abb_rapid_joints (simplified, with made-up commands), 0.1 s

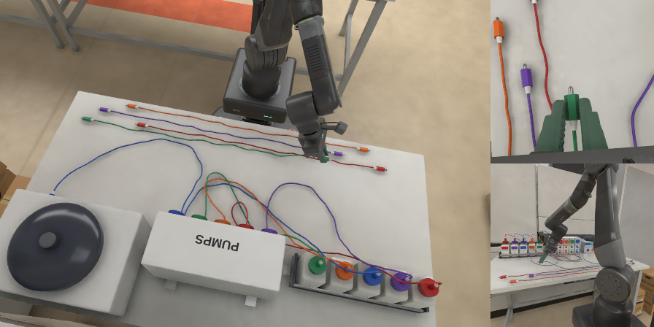R joints -30 21 100 34 47 -76, 418 250 76, 4 49 -87, 100 -8 0, 14. Torso joints 347. Base. Camera 967 61 972, -46 -4 -89, -20 98 6
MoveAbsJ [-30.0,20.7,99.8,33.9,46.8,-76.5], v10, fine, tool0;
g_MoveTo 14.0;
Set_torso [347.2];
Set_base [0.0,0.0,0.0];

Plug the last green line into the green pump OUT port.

MoveAbsJ [-25.5,16.3,97.8,29.6,49.4,-65.8], v400, fine, tool0;
g_MoveTo 0.0;
Set_base [0.1,0.0,0.0];
